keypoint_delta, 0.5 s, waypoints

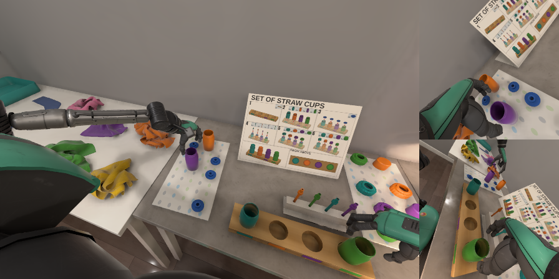R 402 487 135, 2 100 3, -64 -1 77, 65, tips 15 7 125, 24 87 126, 7 86 125, -10 40 66, -21 39 60. L -77 477 476, 0 100 0, -58 0 -81, 76, tips 15 -1 125, 24 -92 126, 6 -92 125, -10 -40 66, -21 -39 60. Base. Head 28 42. Camera 615, 0 68 73, 100 1 0

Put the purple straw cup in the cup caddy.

R500500500503500497497500503t500500500i500501500m500500500r500500499l500500500 L498549498506500510492500490t500490500i500505500m500506500r500500499l501500500 B500500500
